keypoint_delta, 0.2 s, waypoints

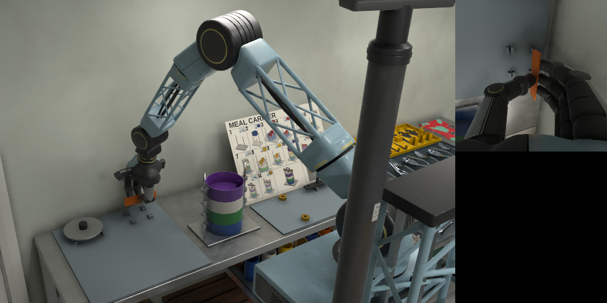R -262 893 1432, -18 95 27, -50 -33 80, 0, tips 0 -2 171, 30 20 178, 0 20 179, -30 20 179. Base. Camera 972, 1 45 89, 100 -2 0

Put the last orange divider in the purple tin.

R534475494501500500501500500t500505499i500500499m500500499r500500499 B500500500
